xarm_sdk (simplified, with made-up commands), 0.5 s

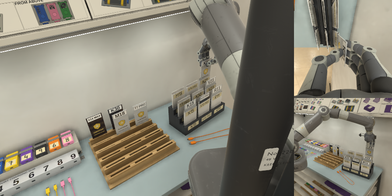R 782 -78 313, 28 20 -94, 79 51 34, 0, tips 0 -10 175, 30 9 178, 0 9 178, -30 10 178. Camera -204 263 735, 85 2 -53, -5 -99 -11
arm.set_servo_cartesian([781.9, -77.9, 313.3, 160.3, -0.9, 122.9])
arm.set_gripper_position(0)
arm.move_thumb(0.0, -9.8, 175.3)
arm.move_index(30.3, 9.4, 178.1)
arm.move_middle(0.0, 9.5, 178.1)
arm.move_ring(-30.3, 9.7, 177.6)

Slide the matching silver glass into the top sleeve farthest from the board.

arm.set_servo_cartesian([784.4, -74.2, 245.2, 160.0, -0.2, 122.8])
arm.move_thumb(0.0, 10.2, 165.3)
arm.move_index(30.3, -3.6, 172.0)
arm.move_middle(0.0, -3.6, 172.0)
arm.move_ring(-30.3, -2.1, 172.6)
